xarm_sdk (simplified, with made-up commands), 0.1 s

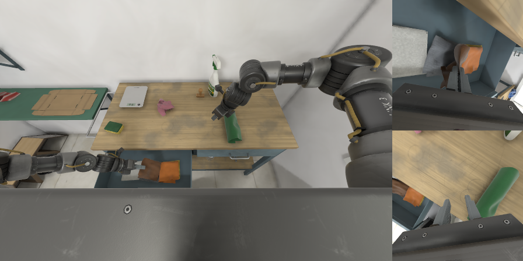R 535 -107 1032, 24 24 -94, 71 -70 0, 35. L 328 316 802, 12 -56 -82, -2 -83 56, 3. Base. Head 0 59. Camera 118 0 1574, 52 0 -86, 0 -100 0
right.set_servo_cartesian([534.5, -106.7, 1031.6, 179.9, -19.9, 45.4])
right.set_gripper_position(270)
left.set_servo_cartesian([328.4, 315.8, 802.1, 145.5, -6.4, 3.2])
left.set_gripper_position(23)
base.move(0.0, 0.0, 0.0)
head.move(-0.1, 58.9)

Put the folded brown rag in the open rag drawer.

right.set_servo_cartesian([534.5, -106.9, 1031.6, 179.9, -19.9, 45.5])
left.set_servo_cartesian([328.4, 317.0, 800.9, 145.5, -6.4, 3.2])
left.set_gripper_position(0)
